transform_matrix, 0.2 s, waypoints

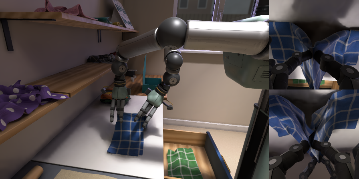R 529 80 893, 54 1 -84, -1 100 1, 0, tips 0 -16 144, 23 86 142, 0 1 146, -23 77 145. L 640 84 892, -2 1 -100, 0 -100 -1, 0, tips 0 8 144, 23 -77 145, 0 -9 145, -23 -78 145. Base. Camera 445 797 1268, 16 -93 -32, -98 -18 2
right matrix: -0.845 -0.007 0.535 0.529 0.000 1.000 0.013 0.080 -0.535 0.011 -0.845 0.893; gripper: 0.000; thumb: 0.000 -0.016 0.144; index: 0.023 0.086 0.142; middle: 0.000 0.001 0.146; ring: -0.023 0.077 0.145
left matrix: 1.000 0.002 -0.024 0.640 0.002 -1.000 0.005 0.084 -0.024 -0.005 -1.000 0.892; gripper: 0.000; thumb: 0.000 0.008 0.144; index: 0.023 -0.077 0.145; middle: 0.000 -0.009 0.145; ring: -0.023 -0.078 0.145
base: 0.000 0.000 0.000

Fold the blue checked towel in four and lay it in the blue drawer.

right matrix: -0.847 -0.006 0.532 0.519 0.000 1.000 0.011 0.080 -0.532 0.010 -0.847 0.916; gripper: 0.001; thumb: 0.000 0.014 0.127; index: 0.023 0.088 0.140; middle: 0.000 -0.041 0.109
left matrix: 1.000 0.002 -0.024 0.633 0.002 -1.000 0.006 0.085 -0.024 -0.006 -1.000 0.916; thumb: 0.000 -0.022 0.124; middle: 0.000 0.033 0.113; ring: -0.023 -0.078 0.144
